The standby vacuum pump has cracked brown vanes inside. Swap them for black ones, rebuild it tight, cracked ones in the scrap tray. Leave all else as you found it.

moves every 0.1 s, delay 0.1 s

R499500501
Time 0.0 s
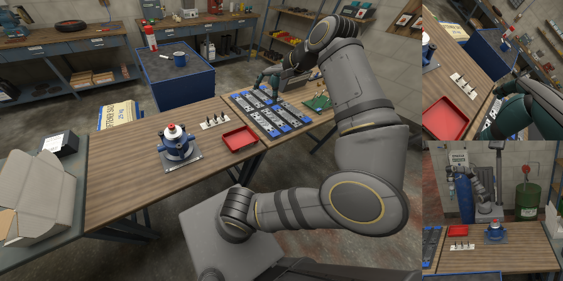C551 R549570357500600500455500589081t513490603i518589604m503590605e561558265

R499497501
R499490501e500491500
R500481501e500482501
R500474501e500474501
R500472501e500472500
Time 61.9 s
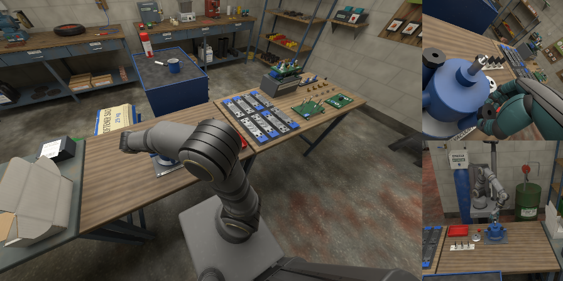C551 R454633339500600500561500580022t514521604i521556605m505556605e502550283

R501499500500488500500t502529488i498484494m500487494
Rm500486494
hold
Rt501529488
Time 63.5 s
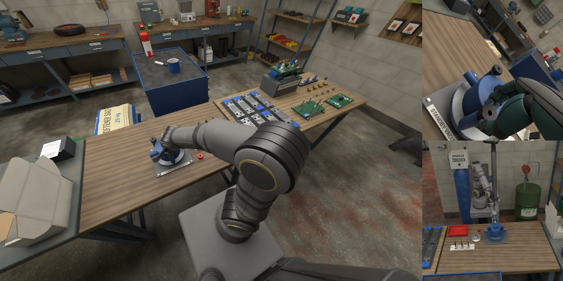C551 R454633338501600499435501576023t512521604i520556605m506557605e525546278

R500498502501459501500e525507534
R500498502500454501500
R500499502500448500500
R500500502499441500500
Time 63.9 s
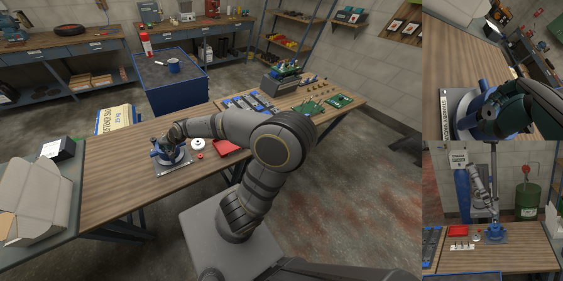C551 R454632339500600500407500538023t513521604i520556605m505557605e533548287

R500501501499436500500
R500501501499432500500
R500501501500430500500
R500501501500430500500
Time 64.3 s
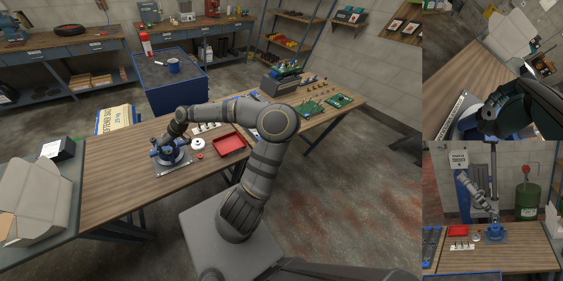C551 R454632338500600500405500468023t513520605i520555605m505556605e543560310

R500501501500430499500t500513496i499494498m500495498
R500500501500430499500t500505499i500498499m500498499
R500500501500431499500t500499500i500501500m500501500
R500500501500449499500i500501500
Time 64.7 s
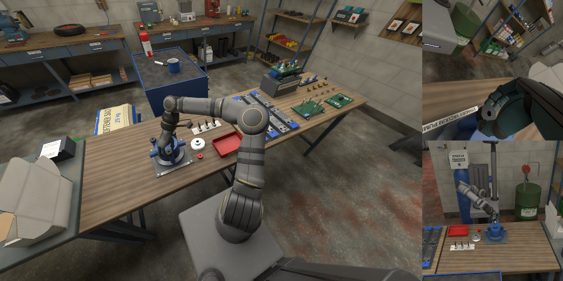C551 R454632338500600501456501410024t514519605i520556605m505556605e535575327

R500500501499473499500t499499500i500502500m500502500
R500500501500507500500t499498500i500502500m500503500
R501499500500536500500t499496500i500505500m500505500
R501498500500558500500t500495500i500507500m500506500e543471477
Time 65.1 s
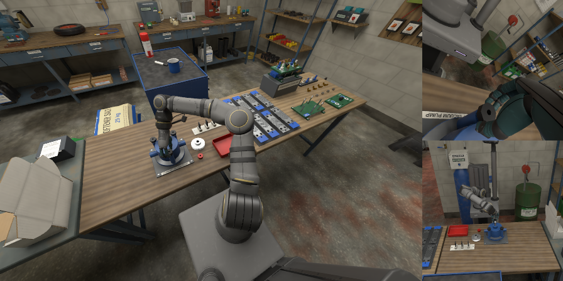C551 R454633339500600500479500402029t513517605i521558605m505559605e526580332

R501498500500568500500t500497500
R500499500499573500500m501503500
R500500501499575501500
R500500501499576501500
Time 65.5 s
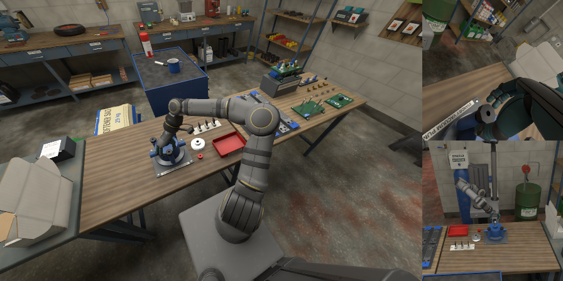C551 R454633339501600501418501442038t513514605i521565605m505564605e539570323

R501499501500575501500
R501500501500569501500
R501502501500561501500
R501503502500554500500e461476437
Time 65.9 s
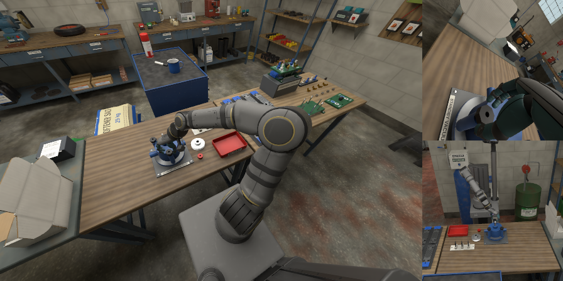C551 R454632339500600500402500520039t513514605i521565605m506565605e540553300

R501504501500549500500
R501504501499546500500
R500503500499544501500
R500502500499546501500
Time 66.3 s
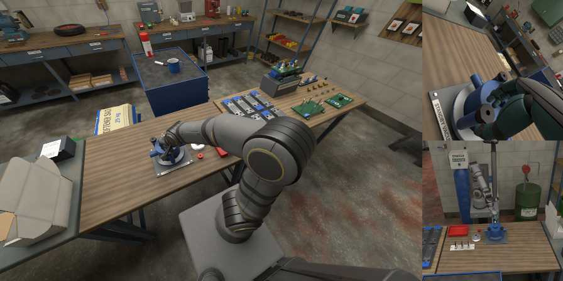C551 R455632339501600500428501569039t513514605i521565605m506565605e529546281

R499500501500552501500
R499499502501560501500
R499498503502567501500
R499498503502571501500
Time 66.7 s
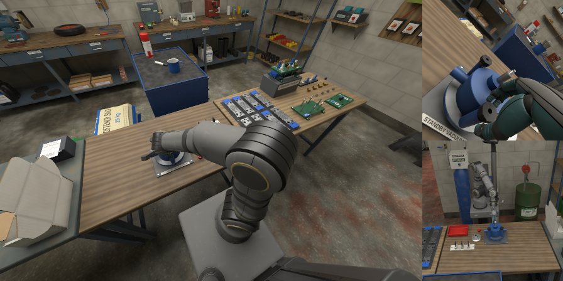C551 R455633339501600498478502598039t513514605i521565605m506565605e521546278

R500498501502574500500
R500499500501575500500t500504500i499497500m500498500e441517510
R501500499500575500500t500506500i499495500m500496500
R501500499500571500500t500506500i500495500m500496500
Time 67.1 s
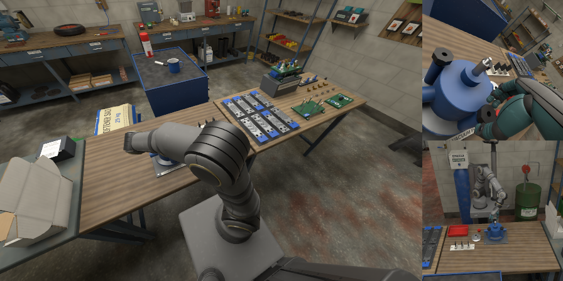C551 R455632339499600500557501582036t513515605i520564605m506564605e505549281

R501500499500551499500t500505500i500495500m500496501
R500500500500528499500t500502500i500495500m500496500
Rt500499500i500495500m500495500
Rt500499500i500499500m500495500
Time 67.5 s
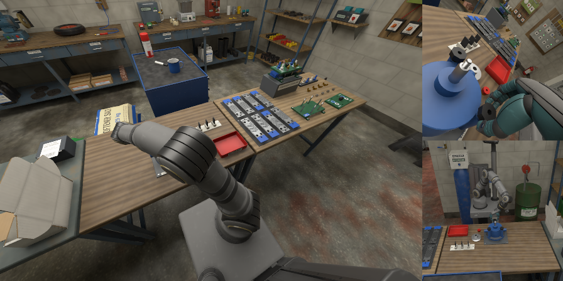C551 R454633339500600500591500540027t513519605i520558606m506559605e492555284

Rt500505499i500498500m500499500
Rt501512498i499496499m500497499
R501500500500488500500m500497498
R501499501500465500500t501511497i499494498m499495497
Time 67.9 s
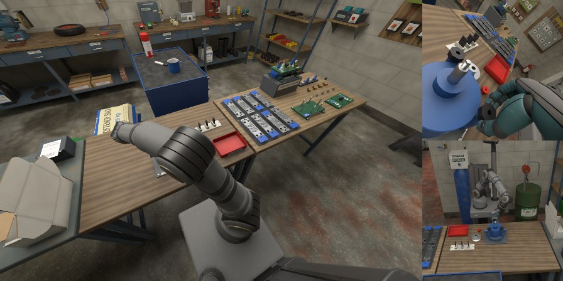C551 R454633339500600500592500539025t512520605i520557606m506558606e491556285

R501499501500444500500t501511497m499494498
R501499501500431500500
R501499500500427500500t500512497
R501499500500425500500t500514496
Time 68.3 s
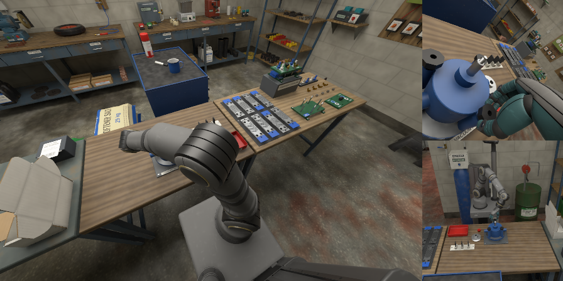C551 R454633339500600500554500584024t513520604i520556605m505556605e501550281

R501499500500427500500t500516496i499494499m500495498
R501499500500429500500t500517496m500494498
R501499500500434500500i499493498
R501499501501443501500e530499502
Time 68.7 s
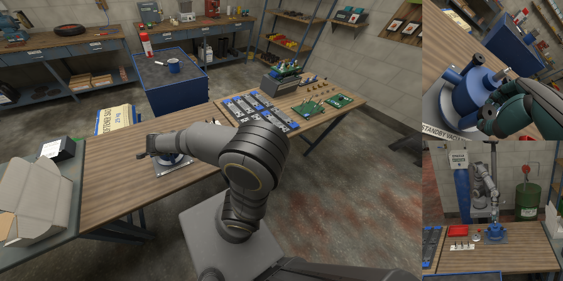C551 R454633339500600499475501597023t513521604i520557605m505557605e519546278

R500499502501451501500t499515496i499491498
R500499502501456501500e522503518
R500497503501456501500
R500498502501454501500
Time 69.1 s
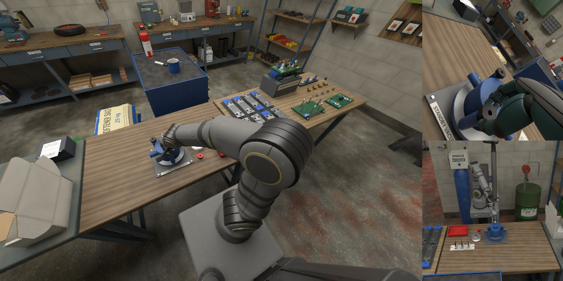C551 R454633339501600499431501573023t512522604i520557605m505557605e527546280

R500499502501451500500
R500499502500445500500e545535573
R500500502500437500500
R500500502500430500500
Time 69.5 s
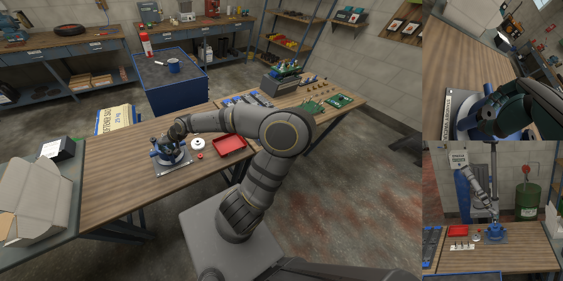C551 R454632338500600500402500519023t512520605i520555605m505557605e540551296

R500501502500426499500t500517495i499494498
R500501502501425499500
R500500502500425500500t500517495
R500500502500425500500t500508498i500498499m500498499
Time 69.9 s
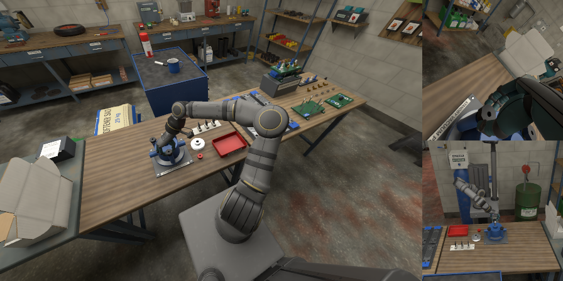C551 R454632338500600500419500442023t512520605i520555605m505556605e544571321

R500500502500425500500t499500500i500500501m500501500
R500500502500440500500t499499500i500501500m500502500
R500500501500465499500t499499500i500502500m500503500
R502499502501499499500t499499500i500502500
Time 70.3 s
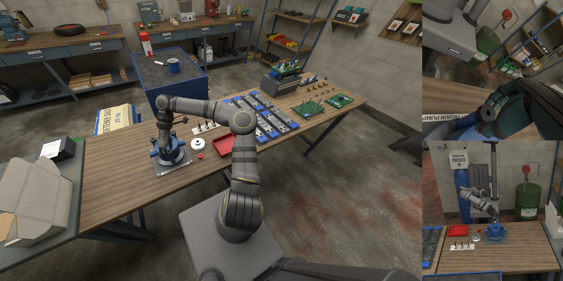C551 R454633338500600499482499402027t513517605i520556606m505557605e529584333

R502498502501531499500t500498500i500503500m500504500
R502498502501554500500t500495500i500507500m500506501e544475481
R501498501500567500500t500496500i500507500
R501498501500572500500t500498500
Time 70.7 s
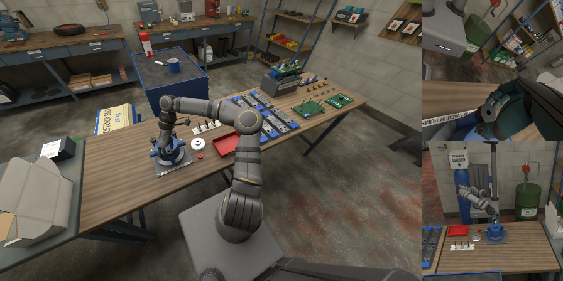C551 R454633338500600501452501412035t512514605i520561605m505562605e533582332

R501499501499574501500m501502500
R501499501500575501500
R501499501500575501500
R501500501500571501500
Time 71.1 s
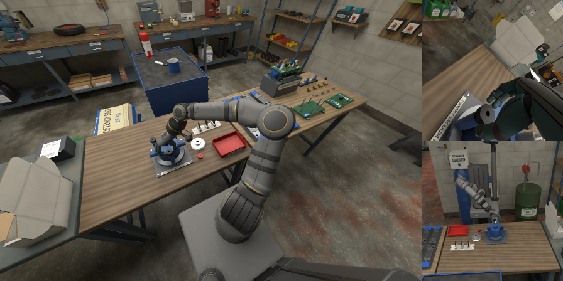C551 R454632339501600500403501476039t512513605i520565605m506565605e545567317

R501500501500565501500
R501502502500559501500e453463425
R501504501500553500500
R501505500499549500500
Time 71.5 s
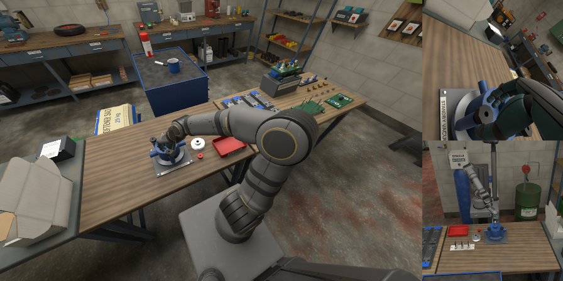C551 R454631339500600501412500547039t512513605i520565605m506565605e537549291

R501505500499547500500
R500504500499550501500
R499501501500557501500
R499498502501564501500
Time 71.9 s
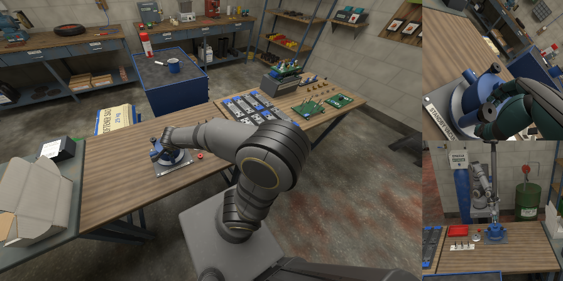C551 R455633339501600499449502586039t512513605i520565605m506565605e526546279

R499498503502570501500
R499498502502573501500
R500499501502574501500
R500499500501574500500t500507500i500495500m500495500
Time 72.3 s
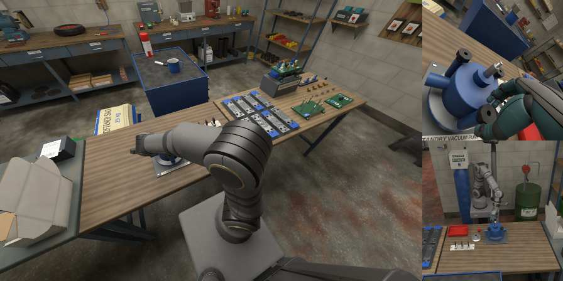C551 R454632339500600499525501597039t512513605i520565605m506565605e513547279

R501500499500574500500
R501500499500564499500t500507500i500494500m500495500
R501500499500542499500t500506500i500494500m500494500
Rt500501500i500494500m500495500
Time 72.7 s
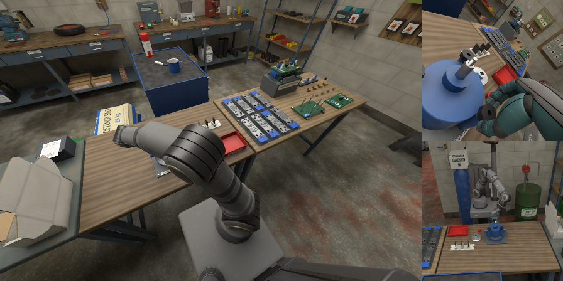C551 R455632339499600500586500551027t512519605i520559606m506560605e496553283

Ri500496500m500494500
Rt502508498i499497499m500498499
Rt503515496i499495498m499496498
R500500500500497500500t503521494i499493498m499494497
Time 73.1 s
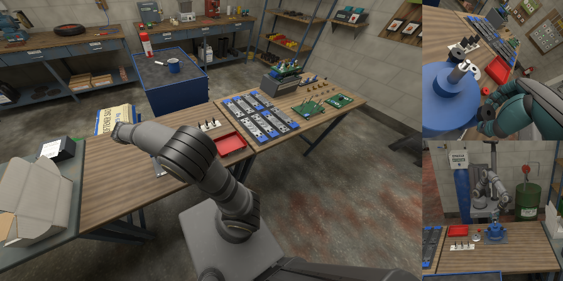C551 R455632339500600500591500542024t511520605i520557606m506557606e492555285

R501500501500479500500t503519495i499492498
R501499501500457500500i499491498m500492497
R501499502500438500500m500493497
R500499502500429500500
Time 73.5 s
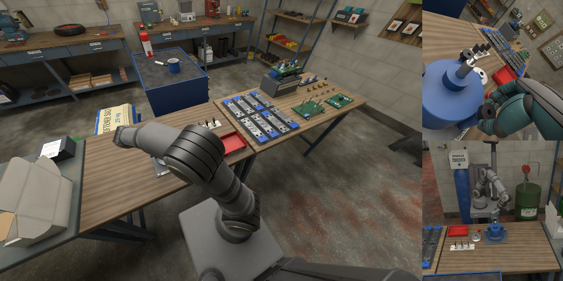C551 R455632339500600500576500565023t512522605i520557606m505556605e495553283

R500499501500426500500
R500499501500426500500
R500499501500428500500
R500500500500431500500
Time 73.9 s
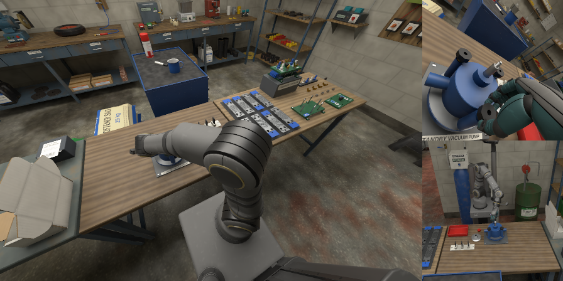C551 R454632339500600499505501600023t512521605i520556606m505556605e513547279

R500499500500437501500e535498500
R499499500500444501500
R499498501501450501500e526502517
R499497502502453501500
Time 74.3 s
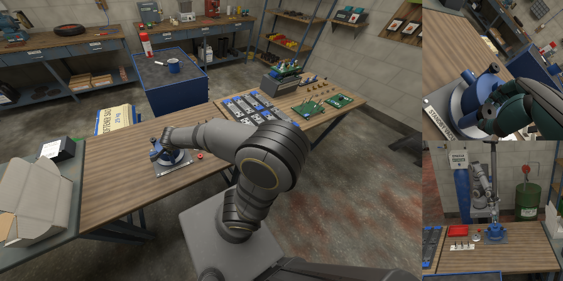C551 R454633338501600498439502579022t512522605i520557606m505557605e525546278

R499498502502451501500e538513547
R499498501501449500500
R499500500500443500500
R499500500499436499500t501518494i498490497m500494498
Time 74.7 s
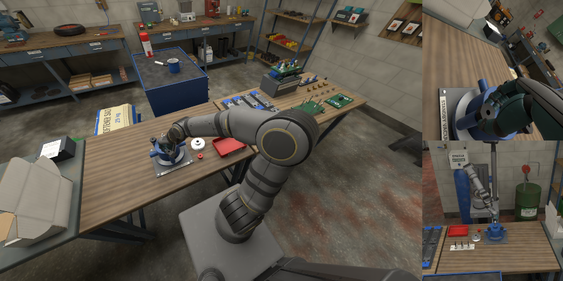C551 R454632339500600501407500536023t513521605i520557606m505556605e537549290

R499501500499430499500
R499501500500427499500
R500500500500426500500
R501500500500425500500
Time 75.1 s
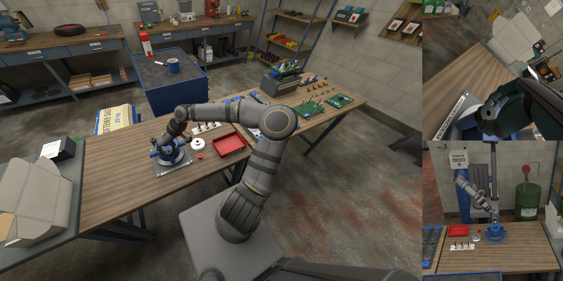C552 R454632338500600500408500461023t512520605i520556605m505555605e546566316

R501500500500425500500t500510498i500496499m500498499
R501500500500425499500t500501500i500501500m500501500
R501499500500438499500t500499500
R501499501t500499500i500502500m500502500
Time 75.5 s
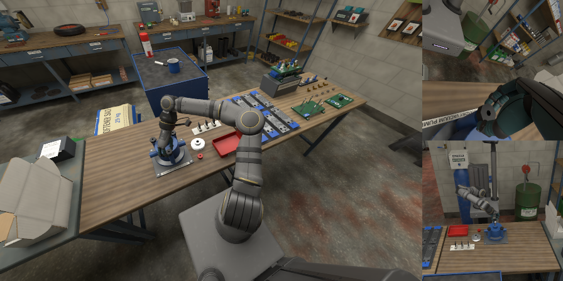C551 R454633338499600500467500406025t512519605i520556605m505556604e534582332

R502498501500496499500t500499499i500502500m500503500
R502498502500529499500t499499499i500503500m500504500
R502498502500553500500t500494500i500507500m500507501
R501498502500567500500t500495500
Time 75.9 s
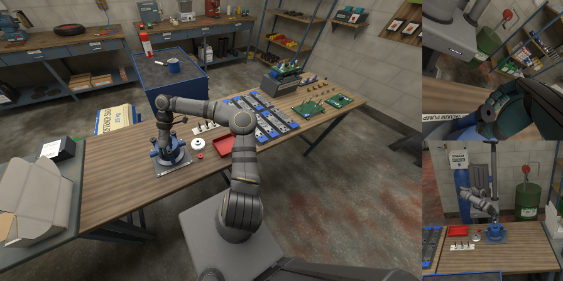C551 R454633338500600500469500405030t512517604i520559605m505559604e529584333

R501498501500573500500t501497500
R501498501500575500500
R501499501500576501500t500501500
R501499501500576501500t500501500
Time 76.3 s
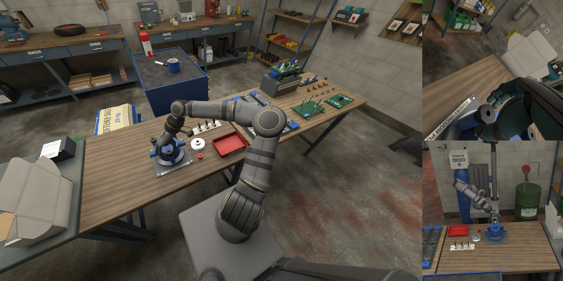C551 R454632339501600500410501456039t513513604i520565605m505564605e544573323

R501499501500573501500m501501500
R501500501500567501500
R501502501500561501500e450460420
R501504501500555501500
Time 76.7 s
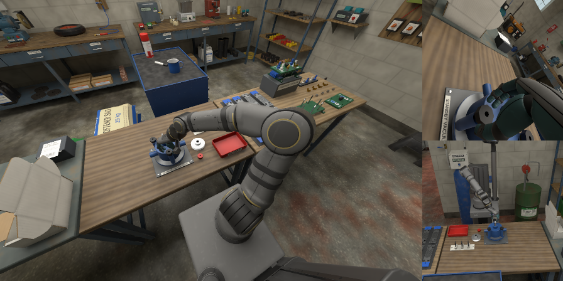C551 R454631339501600500406501535038t513514604i520565605m506565605e541553298

R500506500499551500500
R500505500499548500500
R500504500499551501500
R500501502500559501500
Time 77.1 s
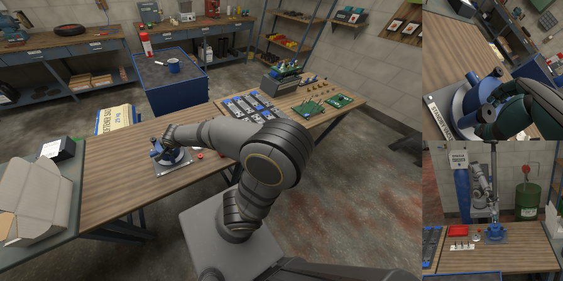C551 R455632339501600499440502580038t513514604i520565605m506565605e527546280

R499499503501567501500
R499498503502573501500
R499498501502575501500
R500498500502576500500
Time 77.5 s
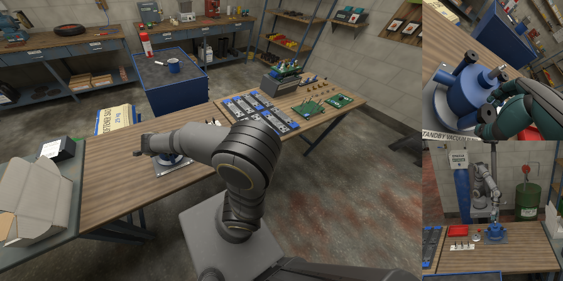C551 R455632339500600498499502600038t513514604i520565605m506565605e516546279

R501499499501576500500t500505500i500495500m500495500
R501500499500576500500
R501500499500565500500t500505500i500495500m500495500
R500500499500542499500t500504500i500495500m500495500
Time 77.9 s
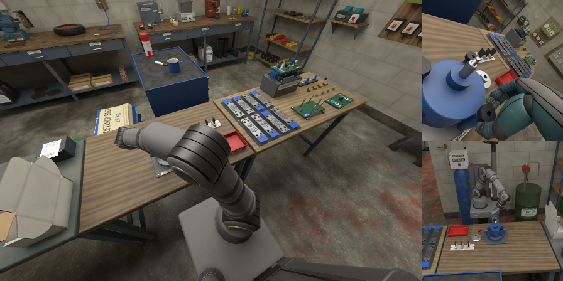C551 R455632339499600500582501558031t513517605i520561605m506561605e498552282

Rt500504500i500495500m500495500
Rt500504500i500495500m500499500
Rt500502499i500498499m499498499
R501500501t501508498i499496499m499495498
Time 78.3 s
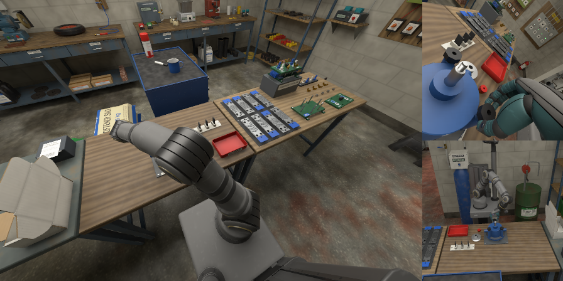C551 R454632339500600500594500534026t513520605i520557606m506558606e490556285

Rt501514496i499493498m499493497
Rt501511497i499494498m500495498
Rt501511498i499494499m500495499
R502499501
Rt502512498i499494499m500494499
Rt502512497i499493498
Rt502513497m500495498
hold
Rt502514496m500495498
R501500501500498500500
R501500502500479500500t502515496
R501499502500456500500i499493498
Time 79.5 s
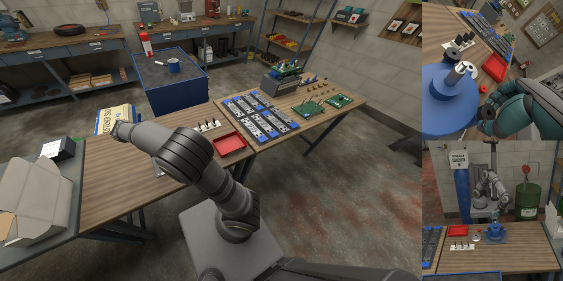C551 R455632339500600500594500535023t512521604i520556605m505556605e491556285

R501499502500437500500t502516496m500494498
R501499502500428500500
R500499501500425500500t502517495
R500499501500424500500
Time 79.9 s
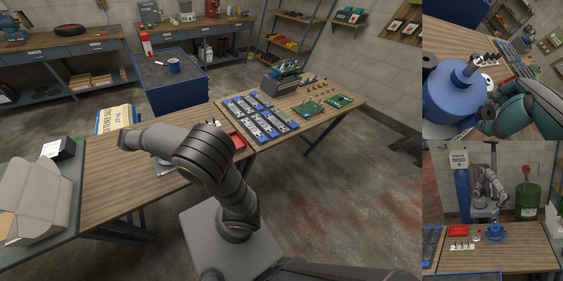C551 R455632339500600500560500580023t513520604i520556605m505555605e502550281

R500499501500425500500
R500499500500427500500
R500499500500434500500
R500499500501443501500e529500504
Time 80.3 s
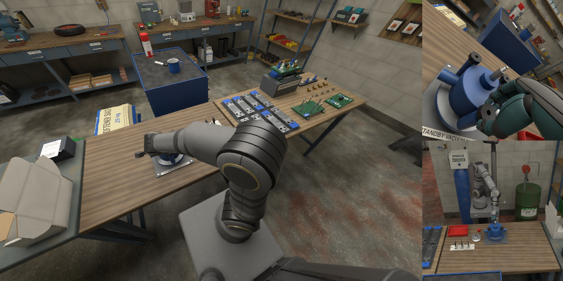C551 R455632339500600499491501600023t513521604i520556605m505555605e520546278

R500499501501451501500t500515496i499491498
R500498501501455501500e525503523
R500497502501454501500
R500498502501452501500
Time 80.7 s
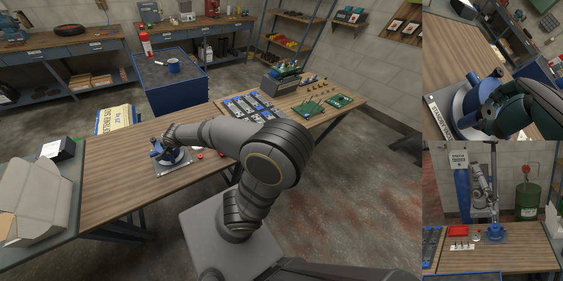C551 R455632339501600499429501570023t513522604i520557605m505557605e528546280

R500499501500449500500
R500501500500441500500
R500501500500433499500
R500502500500427500500
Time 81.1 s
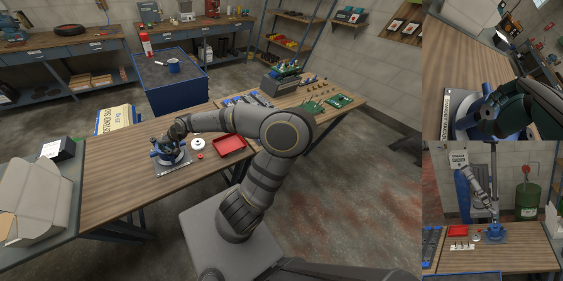C551 R454632339500600500402500521023t513521604i520557605m505556605e542553299

R501502500500425500500
R501501500500424500500
R501501500500424500500t500511497i499494498m500496498
R501501500500424499500t500503500i500498500m500499500
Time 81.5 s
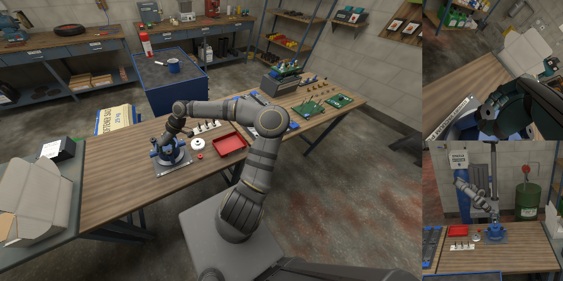C551 R454632339500600500418500442023t513521604i520557605m505556605e543573323

R502501500500430499500t500499500i500501500m500501500
R501501500500452499500t500498500i500501500m500501500
R501500500500481500500t500498500i500502500m500502500
R502499500500517500500t500498500i500502500m500502500
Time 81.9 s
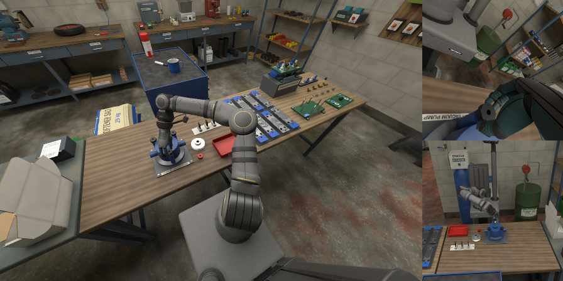C551 R454632339500600500482500402026t513519604i520558606m505557605e528584333

R502499501500545500500t500494500i500506500m500507500
R501498501500564500500t500495500m500508500
R500498500500573500500m500505500
R500498500500577500500t500499500
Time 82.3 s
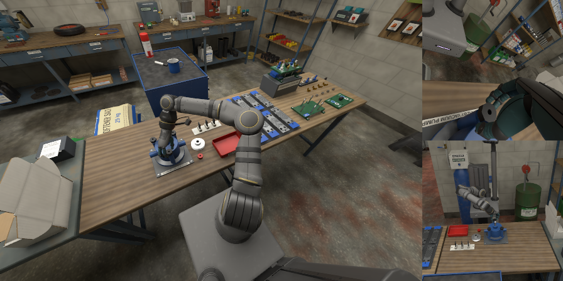C551 R454632339501600501451501413036t513515604i520563606m505563605e535580331

R500499500499578501500
R501500500499579501500
R501500500500577502500
R501501501500569501500
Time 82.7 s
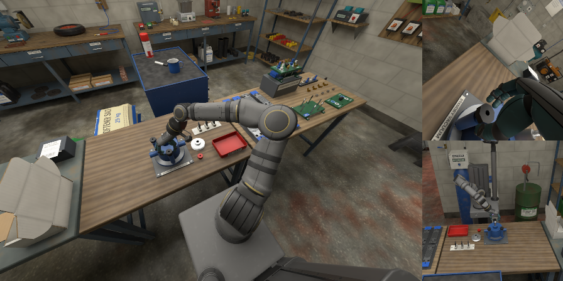C551 R454631339501600500402501481039t513514604i520565606m505565605e546564313

R501503501500560501500
R501504501500553501500e454475437
R501505500499549500500e461486453
R501505500499547500500e469493468
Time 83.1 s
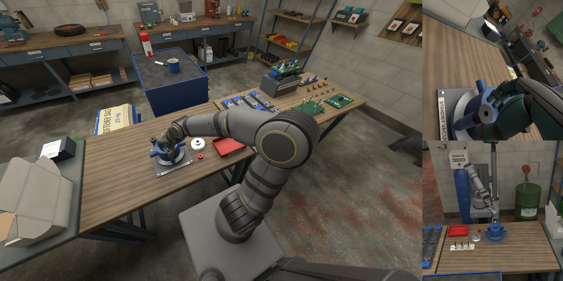C551 R454631339500600501414500552039t513514604i520565606m505565605e534548287

R500503500499547500500
R499501501500552501500
R499499502501561501500
R499498503501569501500
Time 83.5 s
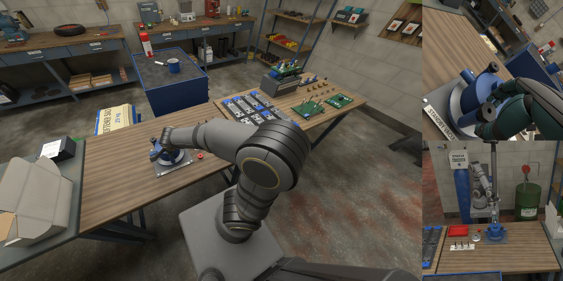C551 R455632339501600499446502584039t513514604i520565606m505565605e525546278

R499498502502574501500
R500499501502577501500
R501500500501578500500
R501500499500578500500t500505500i500494500m500495500
